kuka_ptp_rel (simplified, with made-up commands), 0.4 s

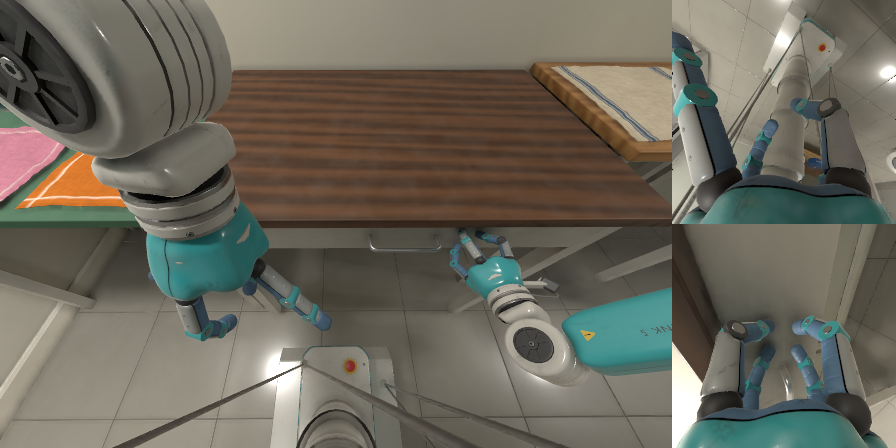R joints 33 35 -114 80 -46 -82 10, 373 -279 752, 95 -1 -31, -21 72 -66, 30, tips 0 -22 124, 22 0 123, 0 21 123, -24 0 124. L joints 61 32 -89 121 -108 82 87, 214 103 911, -23 6 -97, 94 -26 -23, 24, tips 0 19 123, 96 0 108, 0 -19 123, -95 0 110. Torso joints 576. Base. Head -1 56. Camera 147 -1 1158, 56 -1 -83, -1 -100 0

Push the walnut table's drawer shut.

R: PTP_REL {A1 -1.05, A2 2.43, A3 -0.29, A4 6.68, A5 0.20, A6 -2.85, A7 -2.99}
R: GRIP(30.6)
R: SET_ring({ring_x 4.4, ring_y 0.0, ring_z -1.6})
L: PTP_REL {A1 -0.01, A2 -0.01, A3 -0.02, A4 0.08, A5 -0.05, A6 0.02, A7 0.09}
L: GRIP(23.8)
